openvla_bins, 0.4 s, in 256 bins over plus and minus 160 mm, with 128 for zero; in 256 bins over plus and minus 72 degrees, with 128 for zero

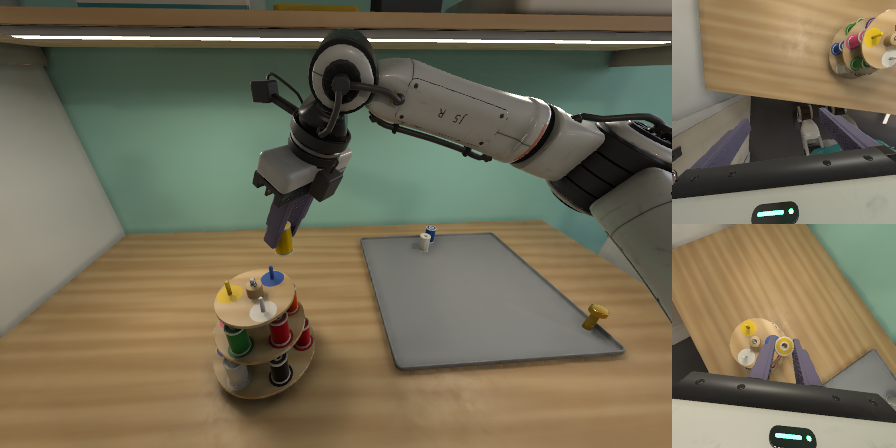R -91 15 420, -38 63 68, 57 -41 71, 30. L -355 102 175, 0 87 50, 94 -17 29, 128. Base. Head -20 30. Camera 472, 0 -87 -50

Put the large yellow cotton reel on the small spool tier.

92 148 105 128 126 126 47 128 128 128 128 128 128 255 128 128 128 128 128
